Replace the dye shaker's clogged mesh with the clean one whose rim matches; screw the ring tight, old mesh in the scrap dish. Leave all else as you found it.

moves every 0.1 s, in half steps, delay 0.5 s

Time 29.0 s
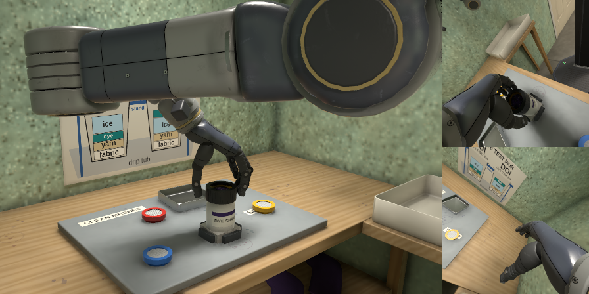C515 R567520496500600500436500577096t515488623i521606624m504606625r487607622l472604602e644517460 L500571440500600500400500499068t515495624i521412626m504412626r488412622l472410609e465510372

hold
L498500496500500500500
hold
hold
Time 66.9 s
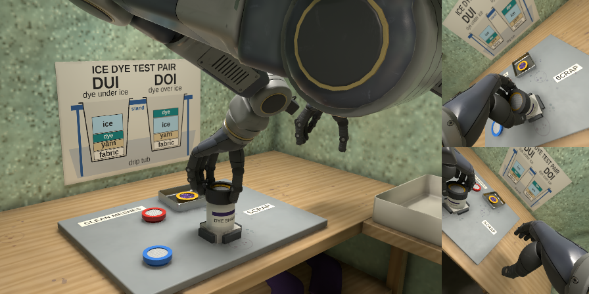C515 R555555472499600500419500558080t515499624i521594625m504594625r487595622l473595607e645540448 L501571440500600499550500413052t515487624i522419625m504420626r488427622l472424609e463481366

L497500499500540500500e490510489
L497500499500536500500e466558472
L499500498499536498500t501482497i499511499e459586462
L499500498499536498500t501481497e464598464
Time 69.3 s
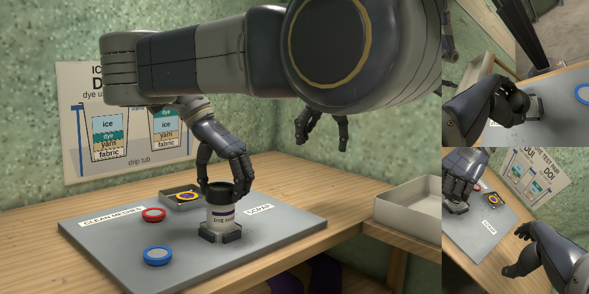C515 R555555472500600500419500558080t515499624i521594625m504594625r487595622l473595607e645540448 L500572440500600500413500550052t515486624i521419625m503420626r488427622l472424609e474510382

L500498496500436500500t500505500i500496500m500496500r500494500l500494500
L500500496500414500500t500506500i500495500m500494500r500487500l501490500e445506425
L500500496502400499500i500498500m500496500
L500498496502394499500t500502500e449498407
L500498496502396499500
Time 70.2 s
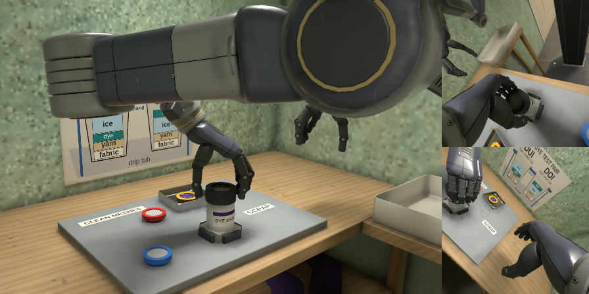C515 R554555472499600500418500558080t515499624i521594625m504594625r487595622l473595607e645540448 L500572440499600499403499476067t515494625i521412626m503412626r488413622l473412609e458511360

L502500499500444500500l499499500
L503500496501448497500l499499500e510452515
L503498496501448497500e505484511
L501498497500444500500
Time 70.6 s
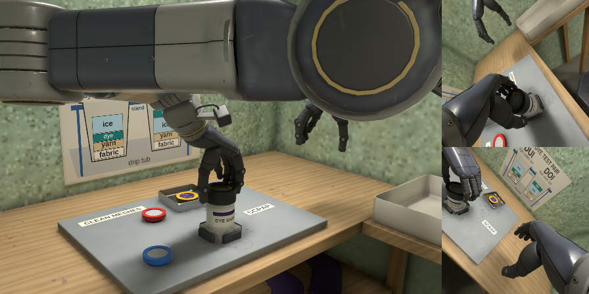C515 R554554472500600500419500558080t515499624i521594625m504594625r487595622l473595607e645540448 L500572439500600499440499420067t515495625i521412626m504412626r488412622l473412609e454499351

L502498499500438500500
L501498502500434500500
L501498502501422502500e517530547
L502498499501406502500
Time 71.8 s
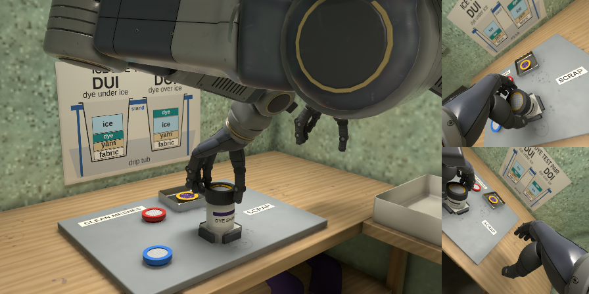C515 R555555472500600500419500558080t515499624i521594625m504594625r487595622l473595607e645540448 L500571440501600501586500448067t515495625i521412626m504412626r488412622l472410609e468500377

Re501492502 L499496498500406500500e553468534
L499496498500428500500
L501498497500456500500e515510508
hold
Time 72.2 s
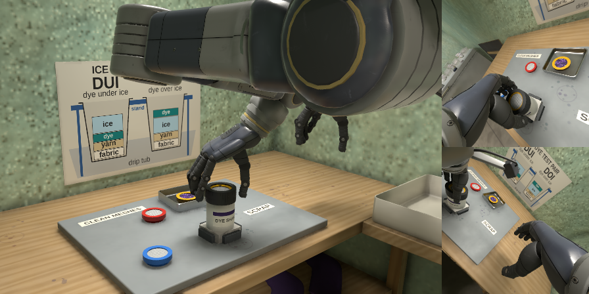C515 R555555473500600500419500558080t515499624i521594625m504594625r487595622l473595607e644541448 L501572440500600500596500527067t515495625i521412626m504412626r488412622l472410609e482500390

hold
hold
hold
hold
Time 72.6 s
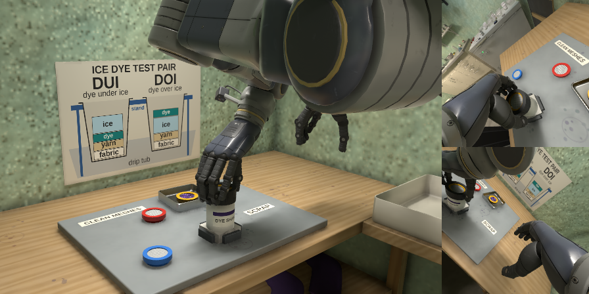C515 R555555473500600500419500558080t515499624i521594625m504594625r487595622l473595607e645540448 L501571440500600500562500579067t515495625i521412626m504412626r488412622l472410609e489498395

Le497514499
Le494522496
Lt500494500i500506500m500507500r500506500l500506500e496524496
Lt500488500i500512500m500512500r500511500l500511500
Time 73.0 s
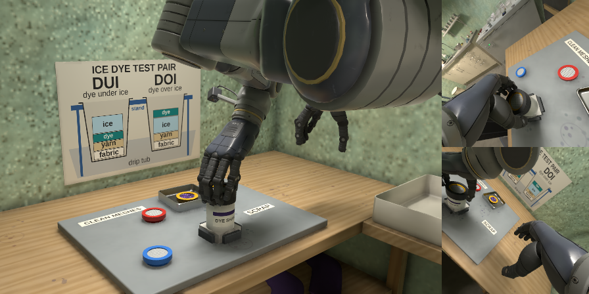C515 R555555472499600500419500558080t515499624i521594625m504594625r487595622l473595607e645540448 L501571440500600500559500581067t515495625i521412626m504412626r488412622l472410609e489498395

L499500498502502499500m500512500r500511500l500511500
L499500498502506499500t500490500i500506500m500506500r500510500l500504500
L499500498500510500500t500497500i499502500m500501499r500505500l500503500
L500500496500518500500t501485498i499507499m500503498
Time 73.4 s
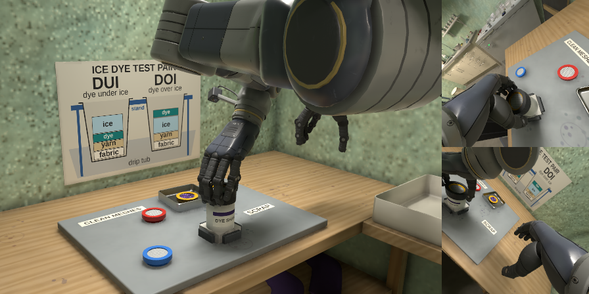C515 R555555473500600500419500558080t515499624i521594625m504594625r487595622l473595607e645540448 L501571440500600500560500580065t515494625i521414626m504413626r488412622l472411609e488501395

L501500497500534500500t502474495i499514498m500507498
L499500498500560500500t502470493i500517497m500509498
L500500496500584500500t501470493i500520497m500511498l500501500e472466480
L498500496502598499500m501512498r500502500l500503500
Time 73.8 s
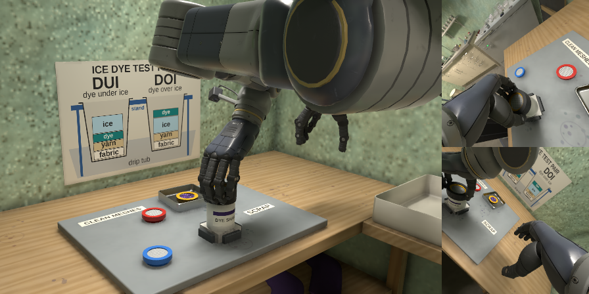C515 R555555472499600500419500558080t515499624i521594625m504594625r487595622l473595607e645540448 L501572440500600500563500578053t515489625i521420626m504421626r488425622l472421609e488501394

L498500496500606500500e458460465
L500500496500610500500
L500500496500610500500e448462445
L500500496500610500500e445460434
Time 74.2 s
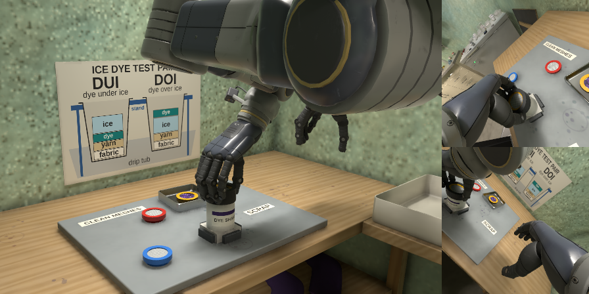C515 R555555472499600500419500558080t515499624i521594625m504594625r487595622l473595607e645540448 L501572440500600500590500544051t516485624i521419626m504420625r488426622l472423609e484497392

L501500497500610500500e445468427
L501500497501610497500e448472419
L500500496501604497500
L500500496500592500500e471474438
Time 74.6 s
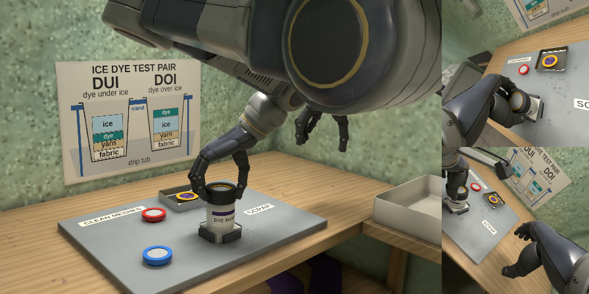C515 R555555472499600500419500558080t515499624i521594625m504594625r487595622l473595607e645540448 L500572440500600500594500465051t515486624i521419626m504421626r488428622l472426609e473488382

L500502496499582498500e494462465
L501502497499568498500
L501500497499550498500
L499500498499536498500
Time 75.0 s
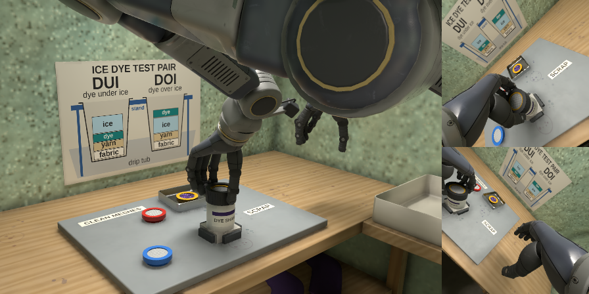C515 R554555472499600500419500558080t515499624i521594625m504594625r487595622l473595607e645540448 L500572440500600500538500407051t515486624i522419626m504421626r488428622l472426609e462482365

L500500500500532500500
L500500500500532500500
L499500498499534498500e455588460
L500500496499538498500e458610461
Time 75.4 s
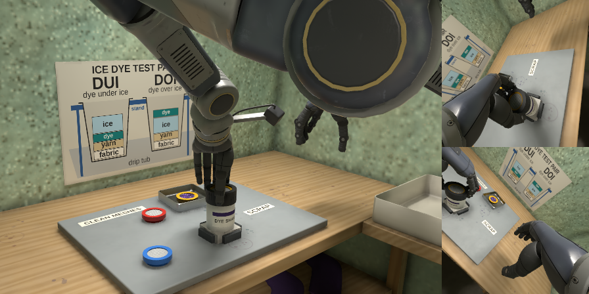C515 R555555472500600500419500558080t515499624i521594625m504594625r487595622l473595607e645540448 L500572439500600499487499401051t515486624i522419626m504421626r488428622l472426609e463473361

L501500497500552500500e469626464
L501500497501564502500e487634484
L501500497501570502500e505626502
L499500498500570500500
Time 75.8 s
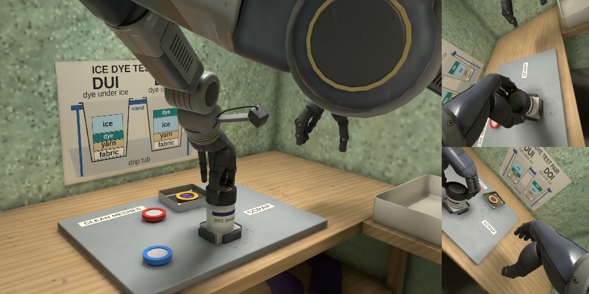C515 R555555472499600500419500558080t515499624i521594625m504594625r487595622l473595607e645540448 L500572440500600500463500407051t515486624i522419626m504421626r488428622l472426609e458482356

L498500496500566500500
L501500497501554502500
L501500497499542503500
L500500496498534501500
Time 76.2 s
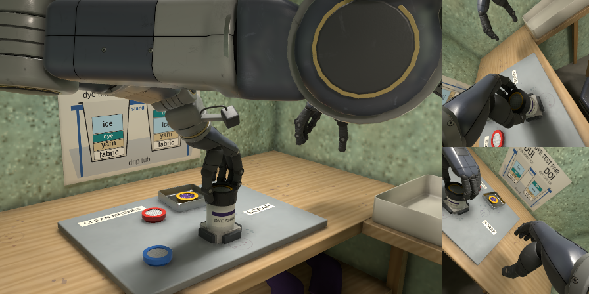C515 R554554472500600500419500558080t515499624i521594625m504594625r487595622l473595607e645540448 L500572440500600500427500432051t515486624i522419626m504421626r488428622l472426609e455509352

L500500496500532500500e513494531
L500500496501532502500
L500500496501534502500
L500500496500534500500
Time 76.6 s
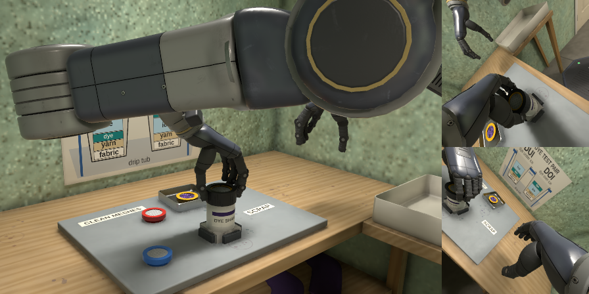C515 R555555472500600500419500558080t515499624i521594625m504594625r487595622l473595607e645540448 L500572440500600500406500467051t515486624i521419626m504421626r488428622l472426609e459514360

L500500496498532501500
L500500496498534501500t496470493
L499500494500534500500
L499500494501526502500t492470493m501509498
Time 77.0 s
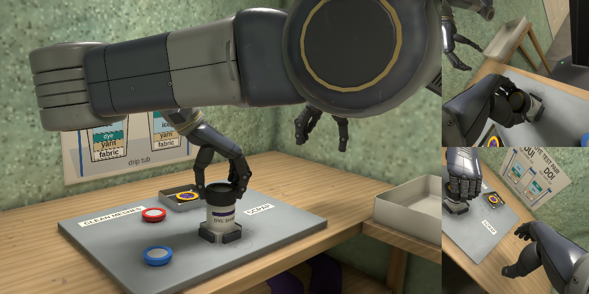C515 R555555473500600500419500558080t515499624i521594625m504594625r487595622l473595607e645540448 L500572440500600500400500490051t518486624i521419626m504421626r488428622l472426609e462514366

L499500494499518503500
L500498496500498500500t488470493
hold
Lt487470492
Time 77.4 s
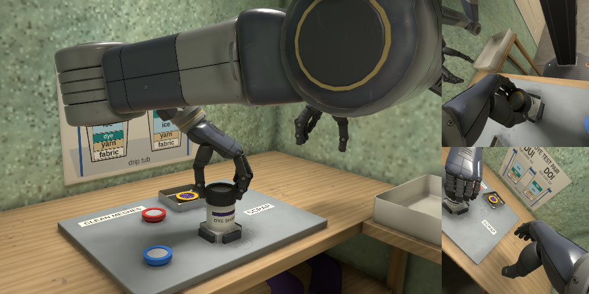C515 R555555473499600500419500558080t515499624i521594625m504594625r487595622l473595607e645540448 L500572441501600500401501513050t522486624i520419626m503422626r488428622l472426609e466514372

hold
hold
L500498496500502500500t490474494i501518497
L500498496500498500500t495489498i501507499m501504499
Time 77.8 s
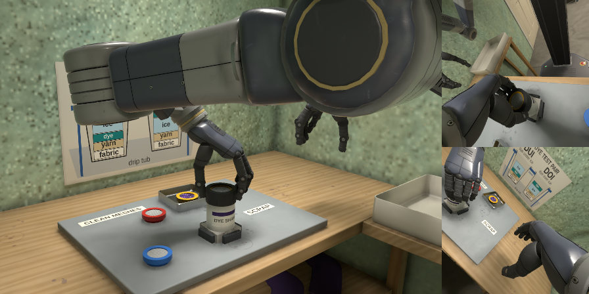C515 R554555472500600500418500558080t515499624i521594625m504594625r487595622l473595607e645540448 L500572440501600500401501514050t521486625i520419626m503422626r488428622l472426609e466514373

L501498497501494502500t500501500i500499500m500499500l500499500
L501498497501494502500t500502500i500498500m500498500r500498500l500498500
L500496496t500503500i500497500m500497500r500496500l500496500
L498490496t500503500i500496500m500496500r500495500l500495500
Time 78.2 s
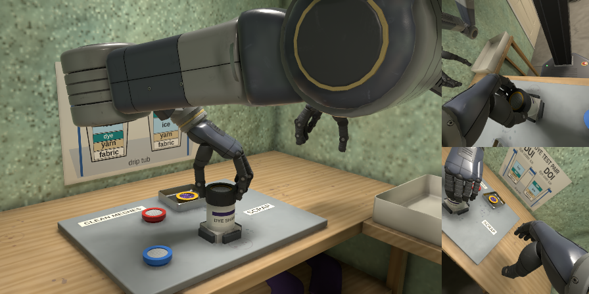C515 R555555473500600500419500558080t515499624i521594625m504594625r487595622l473595607e645540448 L500572440501600500401501513050t520486624i520419626m502422626r488428622l472426609e466514372

L499474498t498510500i500490500m500490500r500487500l500486500
L499458494500496500500t497516500i501483500m501483500r500482501l501482497e492480493
L494438470500478500500t496515500i501487500m501484500r500482500l501484496e467470452
L484426441500456500500i501495499m501490499r500486499l500490496e446472406
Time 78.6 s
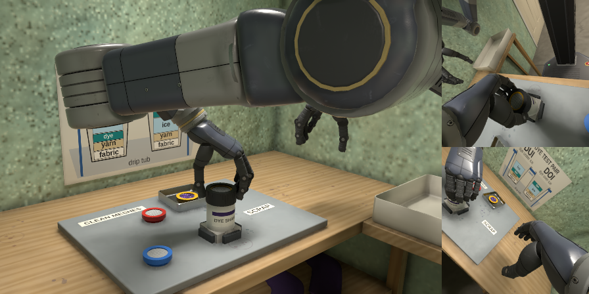C515 R555555472500600500419500558080t515499624i521594625m504594625r487595622l473595607e645540448 L500572440500600500400500509056t520489624i520416626m502420626r488426622l472424609e465514371

L474436412500434500500t498503500e439476361
L470454396499418498500e450480333
L476468407501430497500t499499500e472480351
L485480429499452498500
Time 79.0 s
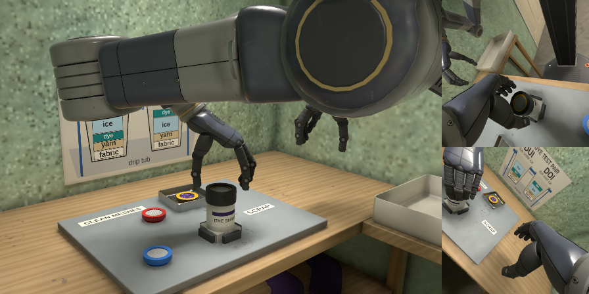C515 R555555473499600500419500558080t515499624i521594625m504594625r487595622l473595607e645540448 L500563438500600500400500502086t518503625i521400626m503404626r488408623l473407608e462510367

L494490461497474499500
L498496487500490500500
hold
hold
